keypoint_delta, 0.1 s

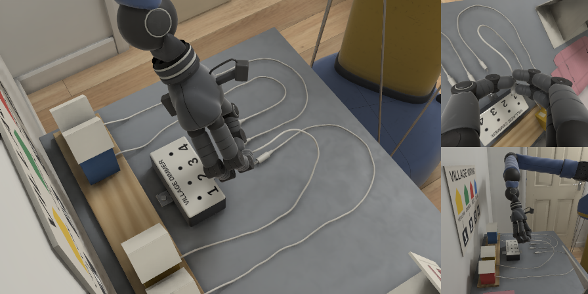R 22 711 403, 46 83 -32, -6 -33 -94, 0, tips 0 -13 158, 15 5 160, -15 12 160. Camera 813, -1 86 51, 100 1 0

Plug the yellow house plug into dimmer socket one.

R487506510514485478506481471t500511493i500491494m500490495
